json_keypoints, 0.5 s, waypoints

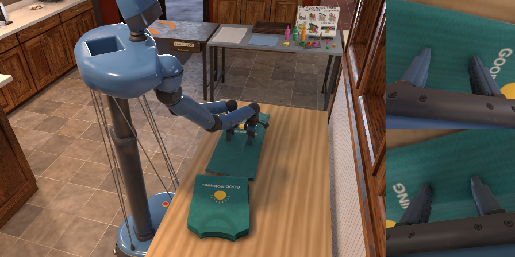R 617 -75 823, 0 0 -100, -68 -73 0, 64. L 522 13 824, 0 0 -100, 69 73 0, 62. Base. Camera -279 -1371 2034, 30 75 -58, 92 -40 -4
{"right": {"points": [617.4, -74.3, 943.1, 645.7, -44.1, 822.9, 588.5, -105.3, 823.3]}, "left": {"points": [522.2, 13.2, 943.8, 550.7, 43.1, 823.9, 494.2, -16.9, 823.8]}, "base": [0.0, 0.0, 0.000]}

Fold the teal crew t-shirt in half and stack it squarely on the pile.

{"right": {"points": [617.0, -74.8, 934.3, 645.4, -44.6, 814.2, 588.2, -105.8, 814.5]}, "left": {"points": [522.0, 13.3, 934.9, 550.7, 43.1, 815.0, 494.2, -17.0, 814.8]}, "base": [0.0, 0.1, 0.000]}
